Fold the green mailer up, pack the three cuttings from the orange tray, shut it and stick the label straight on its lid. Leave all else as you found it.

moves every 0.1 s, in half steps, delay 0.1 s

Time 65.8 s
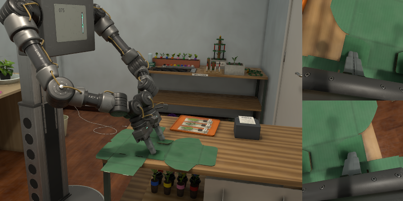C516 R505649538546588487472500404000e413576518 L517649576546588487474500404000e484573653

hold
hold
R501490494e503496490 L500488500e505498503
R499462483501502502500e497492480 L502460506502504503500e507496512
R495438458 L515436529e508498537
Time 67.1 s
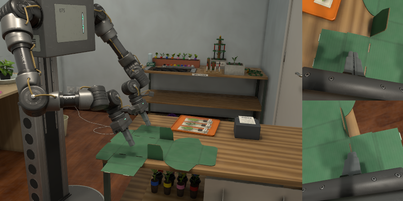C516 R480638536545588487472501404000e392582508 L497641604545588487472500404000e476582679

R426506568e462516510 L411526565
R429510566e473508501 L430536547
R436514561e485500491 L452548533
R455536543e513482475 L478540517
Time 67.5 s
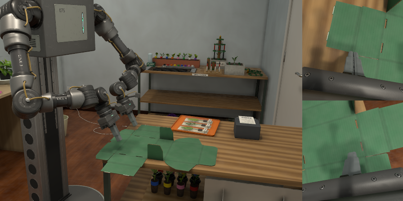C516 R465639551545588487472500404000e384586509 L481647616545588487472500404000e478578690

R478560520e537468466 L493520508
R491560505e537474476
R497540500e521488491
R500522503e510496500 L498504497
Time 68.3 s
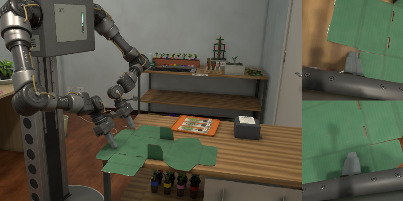C516 R460650555546588486471500404000e390580503 L479651617546588488472501404000e484574686

L496502485
L496492485
L499480488
L500466487
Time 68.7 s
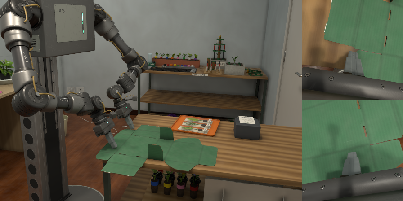C516 R460650555546588487471501404000e390580503 L478650615545588488472501404000e481576686

L498456481
L494452469
L491454459
L488466446
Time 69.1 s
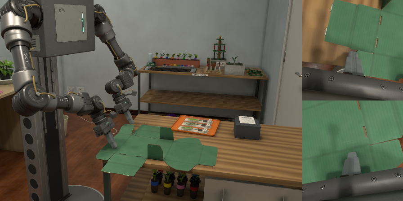C516 R461650555546588486471500404000e390580503 L477641612545588488472501404000e467585690

L484480434
L482498425497500502500
L487508429
L487520444
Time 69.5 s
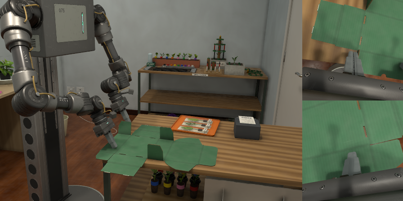C516 R460650555546588487471501404000e390580503 L473638599545588487472500404000e458591680

L487530454
L491538466
R499516498 L496540475
R493496478 L499538486
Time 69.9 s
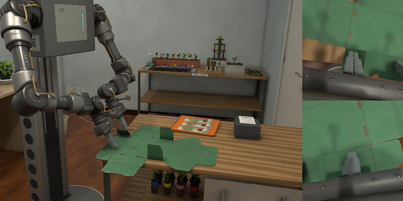C516 R460650555546588487471501404000e390580503 L471644590545588487472500404000e464589669

R485472451 L499532493
R478466423 L499524498
R473478407e446470444 L497516500
R469494399e452458439 L498516501
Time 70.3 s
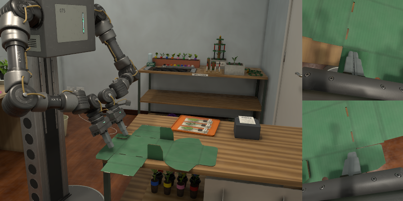C516 R457645543545588487472501404000e383579498 L471649589545588487472500404000e469586665

R474498399e453456440
R480518419e462468458
R486542447
R494542479
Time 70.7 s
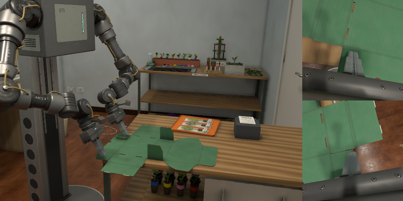C516 R452647525545588487472501404000e373571487 L471649589546588487473500404000e470586665

R500522500
R506506511
R504502512
R505498513
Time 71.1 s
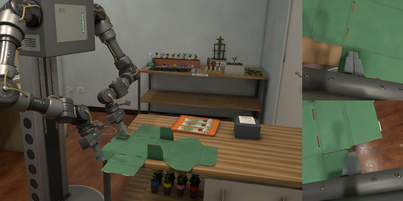C516 R451651524545588486471500404000e372571487 L471649589546588487473500404000e470586665

R504496512
R504488512
R505476513
R506464518
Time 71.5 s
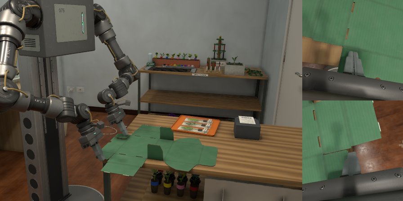C516 R451650524545588486471499404000e372571487 L471649589546588487473500404000e470586665

R509456524
R513456533
R517458545e528514519
R520468558e535524531
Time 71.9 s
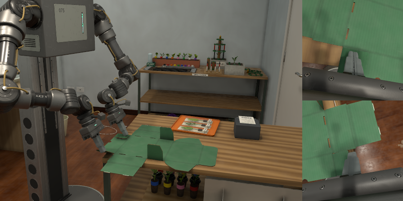C516 R452641528544588486471499404000e373572487 L471649589546588487473500404000e470586665

R524482570e537532544
R525500574e536534553
R523504565e534528547
R518518555500500500500e535514531
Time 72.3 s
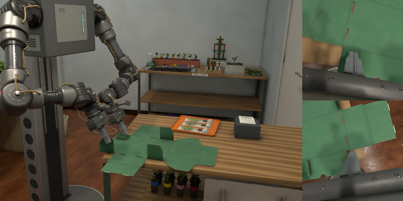C516 R456638541545588487472500404000e380577496 L471649589546588487473500404000e470586665

R515530544e537500514
R510538533e537490502
R507542522e533488497
R504538512e526488497
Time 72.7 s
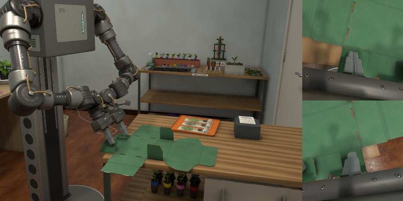C516 R459644550545588486471500404000e388578500 L471649589546588487473500404000e470586665

R504532505
R503524500
R502518499
R502518499
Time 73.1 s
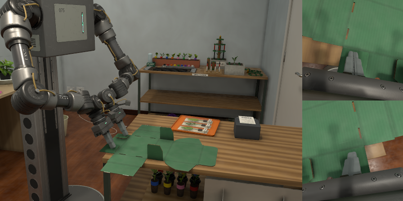C516 R459649551545588487471500404000e392576500 L471649589546588487473500404000e470585665

hold
hold
R499490493 L497486500
R496462482 L500458503
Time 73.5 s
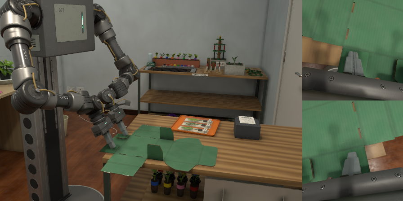C516 R459649551546588487471500404000e392576499 L471649589546588487473500404000e471585664

R492436461e449512494 L510436525
R480436445e444508490 L519436554
R468458449 L550458547
R464484470 L581486515501500502540
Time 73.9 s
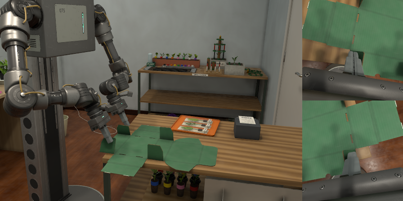C516 R456637543545588487472501404000e383579498 L473637596544589487472500404000e459591674

R462500481 L600504485505500509540
R460506485 L594514467506500518540
R458508495 L579520461507500525540
R458508508500500497500 L564528462508500527540e495496400
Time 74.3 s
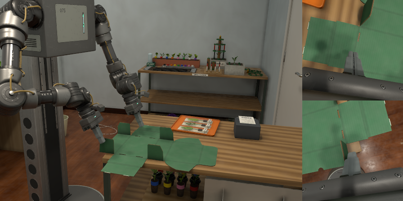C516 R448637539545588487472500404000e375576493 L492639592536593490472500404005e454593670

R462510520 L541544475508500527540e517486421
R469512525499500498500 L520558490507500525540e525484455
R471516528500500497500 L504552499505500519540e517490479
R471514528499500496500 L500532503503500510540e511494489
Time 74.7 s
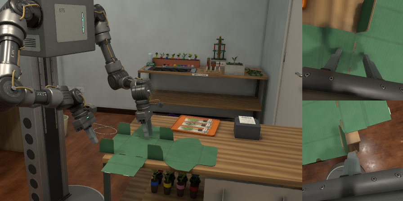C516 R441640543546588487472500404000e376570487 L499648588518598495472500404063e455591654

R476516521 L498520501501500504540
R489518521 L499518498
R504518518500500500500 L497524500
R515516513 L499526506
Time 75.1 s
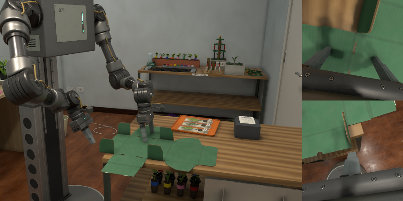C516 R437642548548587486472500404000e393564486 L499651587515599496472500404109e457590652

R515510506
hold
L499526506
hold
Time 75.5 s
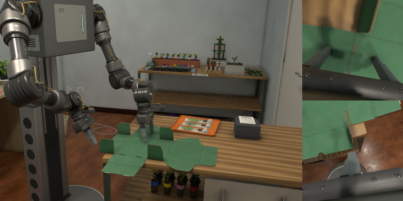C516 R439644549548587486472500404000e393566488 L499651587515599496472500404109e458590652

hold
hold
R507502499
R509502498
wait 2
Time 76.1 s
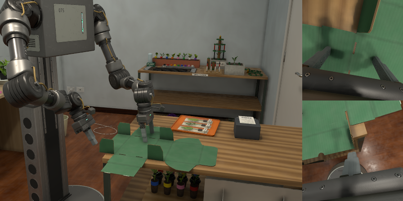C516 R439644549548587486472500404000e392567488 L499651587515599496472500404109e458590652

hold
R517498492 L499528506501498502500
R529494485501498502500 L499530506
R530482484
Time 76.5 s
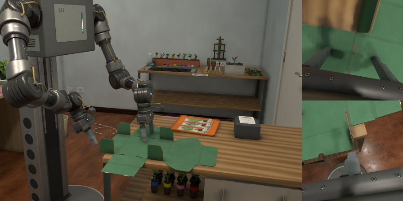C516 R440644549548586486472500404000e391567488 L499651587515599496472500404109e458590652

R527470489
R535462493e456532522
R544462491e452550543
R554464485e452564568
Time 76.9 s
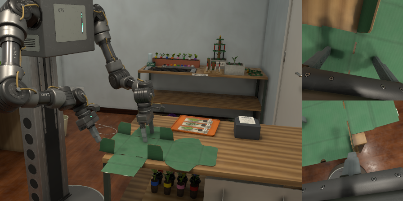C516 R445638546548587487473501404000e378573491 L499651587515599496472500404109e458590652

R562472482e469566583
R570480478e499550577
R575488479e528528552
R571498480e541510523 L499530506501498502500
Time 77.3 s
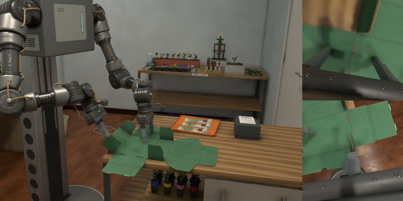C516 R455632543548587487473501404000e371586506 L500651587516599496472500404109e458590652

R568506483e548494500
R557514486e543488487
R547518489e535484480
R537520492e528484481 L499528506499498496500
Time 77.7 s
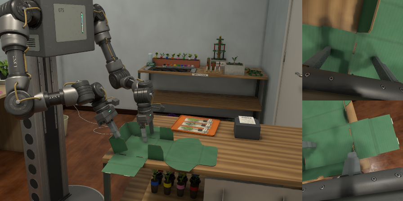C516 R467631540548587487472501404000e379587510 L500651587516599496472500404109e458590652

R529522492e522486483 L499528506496498482500
R521520494e514490486 L499526506493498472500
Re507496492 L498526507492498471500
L497526505492498471500
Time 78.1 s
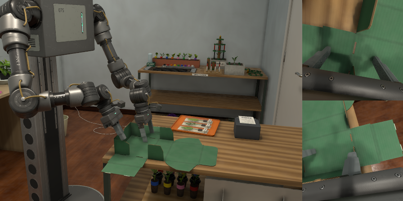C516 R472633539548586487472500404000e384584507 L499650587524597493472500404109e461590660

L497526505492498471500
R519500495 L497528505494498479500
R547480489 L498530507
R575472479500500503500
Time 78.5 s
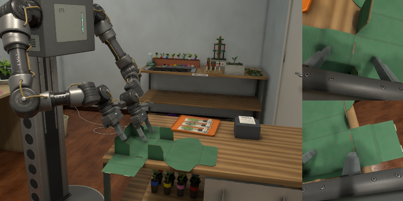C516 R473633538548587487473500404000e385585508 L500650587546588487473500404110e473584668

R590484478501500504500 L495530507
R594498477501500504500
R596502473501500504500
R597502472501500504500
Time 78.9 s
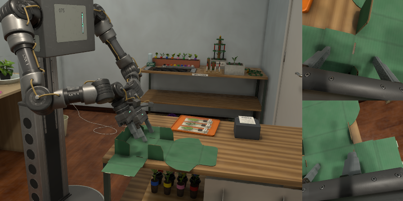C516 R490629533546588487473500404000e399582513 L500650587546588487473500404110e473584669

R597502472
R599504473501500502500
R599508473
R580506478
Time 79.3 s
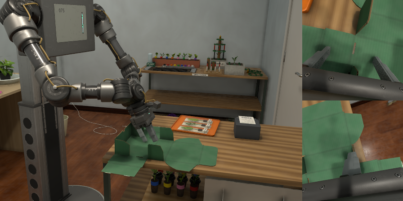C516 R509630528544589488473500404000e415573515 L500650587546588487473500404110e473584669

R541504488
hold
hold
hold
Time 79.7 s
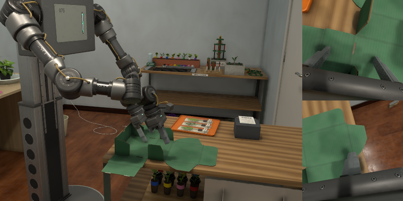C516 R519630525544589488473501404000e424567517 L500650587546588487473500404110e473584669

hold
R504506499
R503506500
hold
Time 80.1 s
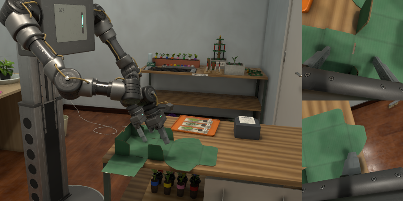C516 R519631525544589488473501404000e424567517 L500650587546588487473500404110e473584669

hold
hold
R508536497502500509500
R511568494502500516500
R515576496503500513500
